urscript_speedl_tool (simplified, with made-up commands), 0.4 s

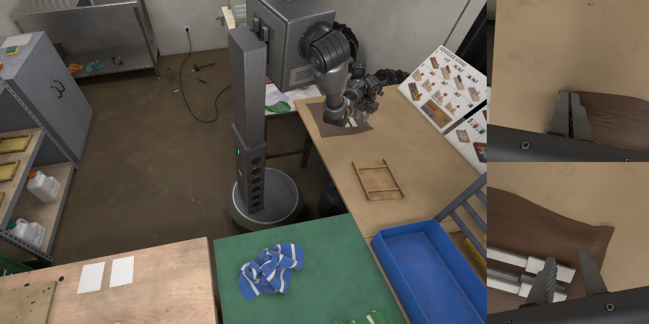R 615 981 1094, 6 100 -1, 64 -5 -76, 31. L 621 1004 1291, 10 99 2, 18 0 -98, 2. Base. Camera 1864, -3 77 63, 100 4 0

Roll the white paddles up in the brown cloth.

right: speedl(in_tool([0.017, 0.067, 0.010, 0.02, 0.05, 0.62]), a=5)
right: rq_move(183)
left: speedl(in_tool([0.000, 0.000, 0.000, 0.00, 0.00, 0.00]), a=5)
left: rq_move(255)
set_base([0.000, 0.000, 0.000])
